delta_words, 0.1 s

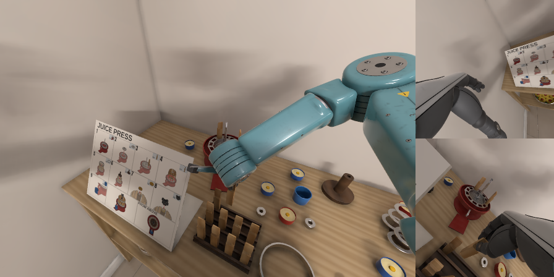R 73 418 321, 0 100 0, 40 0 91, 3, tips 15 38 124, 21 57 125, 4 56 125. L -493 159 136, 0 100 0, 34 0 -94, 96, tips 15 12 123, 21 -106 124, 4 -106 125. Base. Head -20 37. Camera 1427, 0 60 80, 100 0 0

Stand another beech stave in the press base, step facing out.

R right 9 up 41 away 40 ccw 15 close 3t501511497i500495498m501497499 L right 0 B500500500 E500500
